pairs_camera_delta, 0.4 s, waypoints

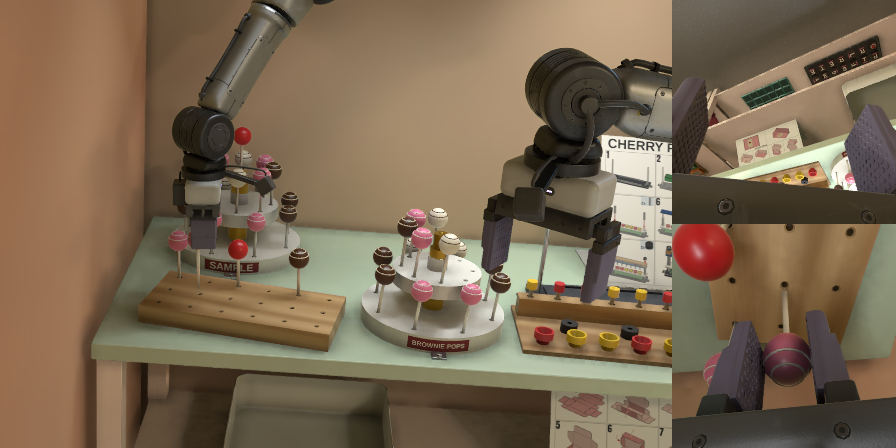R -212 20 1624, -4 94 35, 8 35 -93, 31. L 201 44 973, -8 94 34, -80 -27 54, 94. Base. Camera 724, 8 -94 -34

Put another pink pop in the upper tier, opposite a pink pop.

R: position x=+40 y=-83 z=-24 rotation rx=-0.5 ry=+0.4 rz=+1.2 grip=-1 | L: position x=+0 y=+0 z=+0
